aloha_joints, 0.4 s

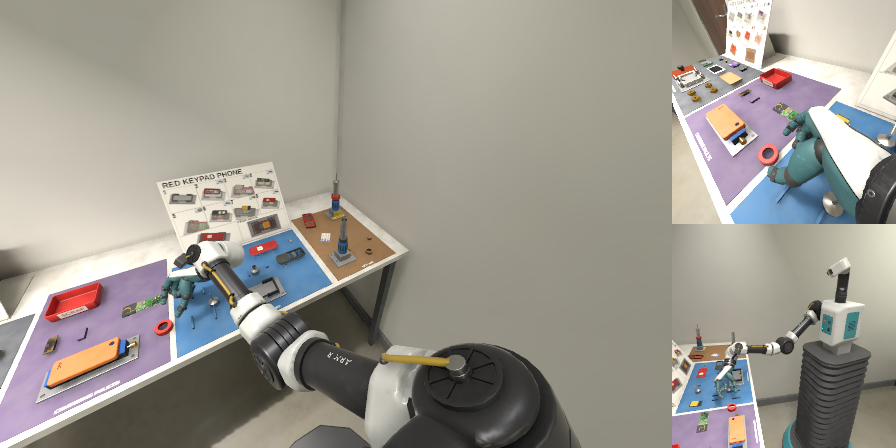R joints 48 -7 57 38 -70 0, 655 3 64, -18 65 -74, 96 27 0, 37, tips 15 11 124, 15 82 125, 7 43 74, -10 40 66, -21 39 60. Torso joints 344. Base. Head -43 35. Camera 76 -63 638, 57 -56 -59, -69 -73 3
[0.839, -0.125, 0.987, 0.666, -1.223, 0.005, 0.38, 0.015, 0.011, 0.124, 0.015, 0.082, 0.125, 0.007, 0.043, 0.074, -0.010, 0.040, 0.066, -0.021, 0.039, 0.060, 0.344, 0.000, 0.000, 0.000, -0.758, 0.605]

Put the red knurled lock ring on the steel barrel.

[0.847, -0.162, 0.868, 0.655, -1.119, -0.054, 0.39, 0.015, 0.011, 0.124, 0.015, 0.083, 0.125, 0.007, 0.043, 0.074, -0.010, 0.040, 0.066, -0.021, 0.039, 0.060, 0.344, 0.000, 0.000, 0.000, -0.758, 0.605]
